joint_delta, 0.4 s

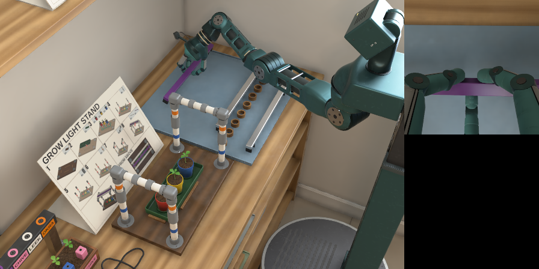R joints 25 75 33 48 -87 94, 731 -193 79, 33 0 -94, -45 -88 -16, 25, tips 0 -19 151, 15 9 151, -22 13 152. Torso joints 477. Base. Camera -54 1199 1327, 32 -62 -71, -89 -46 0

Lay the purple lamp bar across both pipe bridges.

R501494504500500498485t500503499i495498498m510494496 T533 B500500500
